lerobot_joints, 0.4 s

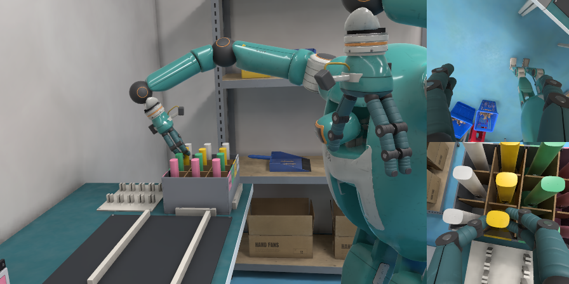R joints 106 74 -121 65 130 -96 -71, 417 -462 144, -50 12 -86, 31 95 -6, 23, tips 0 -21 145, 12 19 146, -12 20 146. L joints 90 99 -52 115 -66 104 -47, 359 357 316, 0 0 -100, 0 -100 0, 126, tips 0 75 145, 12 -74 147, -12 -74 147. Torso joints 468. Base. Camera 785 900 497, -32 -92 -23, -94 34 -5
{"right_j1.pos": 106.2, "right_j2.pos": 73.9, "right_j3.pos": -120.6, "right_j4.pos": 64.8, "right_j5.pos": 129.9, "right_j6.pos": -96.3, "right_j7.pos": -71.3, "right_grip.pos": 18, "right_thumb_x.pos": 0.0, "right_thumb_y.pos": -20.6, "right_thumb_z.pos": 145.2, "right_index_x.pos": 11.5, "right_index_y.pos": 19.0, "right_index_z.pos": 146.5, "right_middle_x.pos": -11.5, "right_middle_y.pos": 19.9, "right_middle_z.pos": 146.4, "left_j1.pos": 90.4, "left_j2.pos": 99.2, "left_j3.pos": -52.3, "left_j4.pos": 115.2, "left_j5.pos": -65.8, "left_j6.pos": 103.6, "left_j7.pos": -47.0, "left_grip.pos": 100, "left_thumb_x.pos": 0.0, "left_thumb_y.pos": 75.1, "left_thumb_z.pos": 145.5, "left_index_x.pos": 11.5, "left_index_y.pos": -74.0, "left_index_z.pos": 146.6, "left_middle_x.pos": -11.5, "left_middle_y.pos": -74.0, "left_middle_z.pos": 146.6, "t1.pos": 468.5, "forward.pos": 0.0, "left.pos": 0.0, "turn_left.pos": 0.0}

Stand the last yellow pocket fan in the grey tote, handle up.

{"right_j1.pos": 106.0, "right_j2.pos": 73.8, "right_j3.pos": -120.6, "right_j4.pos": 64.7, "right_j5.pos": 129.9, "right_j6.pos": -96.2, "right_j7.pos": -71.3, "right_grip.pos": 7, "right_thumb_x.pos": 0.0, "right_thumb_y.pos": -17.1, "right_thumb_z.pos": 144.2, "right_index_x.pos": 11.5, "right_index_y.pos": 16.5, "right_index_z.pos": 145.5, "right_middle_x.pos": -11.5, "right_middle_y.pos": 16.4, "right_middle_z.pos": 145.4, "left_j1.pos": 90.3, "left_j2.pos": 99.2, "left_j3.pos": -52.3, "left_j4.pos": 115.2, "left_j5.pos": -65.8, "left_j6.pos": 103.6, "left_j7.pos": -47.0, "left_grip.pos": 100, "left_thumb_x.pos": 0.0, "left_thumb_y.pos": 75.1, "left_thumb_z.pos": 145.4, "left_index_x.pos": 11.5, "left_index_y.pos": -74.0, "left_index_z.pos": 146.6, "left_middle_x.pos": -11.5, "left_middle_y.pos": -74.0, "left_middle_z.pos": 146.6, "t1.pos": 468.5, "forward.pos": 0.2, "left.pos": 0.1, "turn_left.pos": 0.0}
